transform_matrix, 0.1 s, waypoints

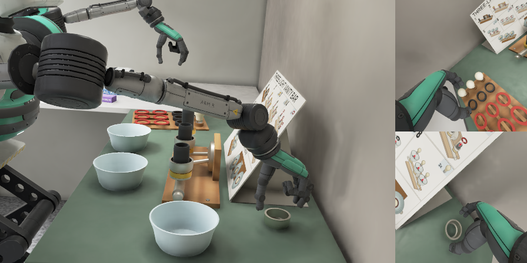R 717 -126 54, 0 0 -100, 94 35 0, 77, tips 15 1 124, 24 93 125, 7 93 126, -10 40 66, -22 39 60. L 422 606 228, 0 0 -100, -100 6 0, 55, tips 15 -11 124, 23 -82 125, 7 -81 125, -10 -40 66, -21 -39 59. Base. Camera 534 -945 457, 0 95 -30, 100 2 6
right matrix: -0.350 0.937 0.000 0.717 0.937 0.350 -0.003 -0.126 -0.003 -0.001 -1.000 0.054; gripper: 0.077; thumb: 0.015 0.001 0.124; index: 0.024 0.093 0.125; middle: 0.007 0.093 0.126; ring: -0.010 0.040 0.066; little: -0.022 0.039 0.060
left matrix: -0.061 -0.998 -0.003 0.422 -0.998 0.061 -0.001 0.606 0.001 0.002 -1.000 0.228; gripper: 0.055; thumb: 0.015 -0.011 0.124; index: 0.023 -0.082 0.125; middle: 0.007 -0.081 0.125; ring: -0.010 -0.040 0.066; little: -0.021 -0.039 0.059
base: 0.000 0.000 0.000

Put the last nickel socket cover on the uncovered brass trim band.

right matrix: -0.364 0.931 0.009 0.717 0.932 0.364 -0.004 -0.126 -0.007 0.007 -1.000 0.052; middle: 0.006 0.093 0.126; little: -0.021 0.039 0.059
left matrix: -0.061 -0.998 -0.002 0.422 -0.998 0.061 -0.002 0.606 0.002 0.002 -1.000 0.227; gripper: 0.056; index: 0.024 -0.082 0.125; middle: 0.006 -0.082 0.125
